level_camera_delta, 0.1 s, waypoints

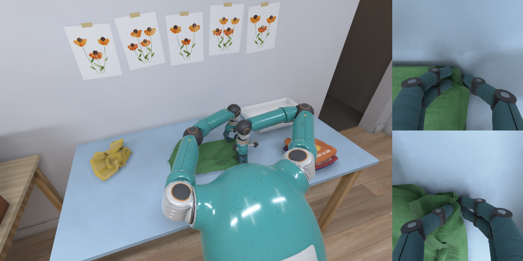R 187 821 781, 0 100 0, 16 0 -99, 13, tips 0 -15 146, 12 14 147, -12 14 147. L 172 819 983, 3 98 20, 98 -7 16, 17, tips 0 18 146, 12 -16 147, -12 -16 147. Base. Camera 843, -4 60 80, 100 6 0

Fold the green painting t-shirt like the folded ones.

R500493500501500501501t500500500i500500500m500500500 L500496500500500500509t500505500i500495500m500495500 B500500500
